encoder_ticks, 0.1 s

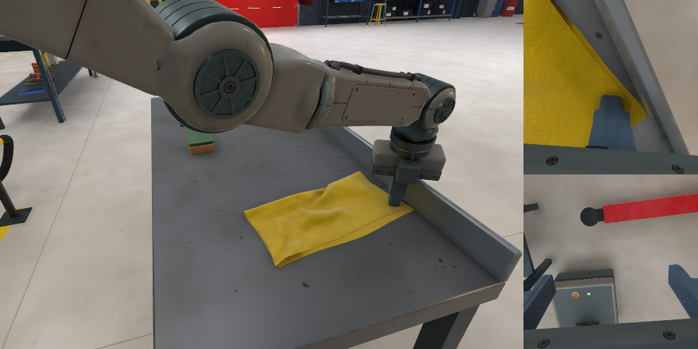R joints 48 0 68 0 -115 0, 724 -239 1084, 0 0 -100, 0 -100 0, 110. L joints 54 15 23 3 -71 46, 759 460 895, 8 12 -99, 86 -52 1, 0. Torso joints 920. Camera 369 53 1260, 24 82 -52, 96 -29 -1
2590,2047,2822,2047,734,2048,110,2657,2219,2311,2083,1239,2577,0,920

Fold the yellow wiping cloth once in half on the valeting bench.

2591,2047,2819,2046,735,2048,110,2672,2217,2278,2079,1257,2575,0,920
